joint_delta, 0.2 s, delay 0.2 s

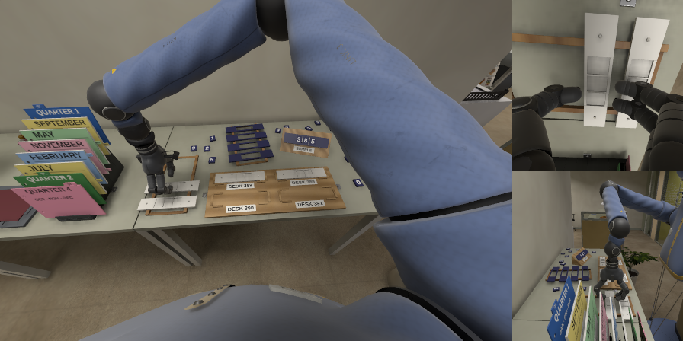R joints 110 -16 -108 96 -64 17 18, 535 354 51, -1 1 -100, -100 -8 1, 47, tips 0 -35 159, 15 34 160, -15 34 160. Torso joints 574. Base. Head 1 50. Camera 133 1 606, 64 1 -76, 1 -100 0

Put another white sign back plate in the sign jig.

R492500495499502493503501t500500500i500501500m500501500 B500500500
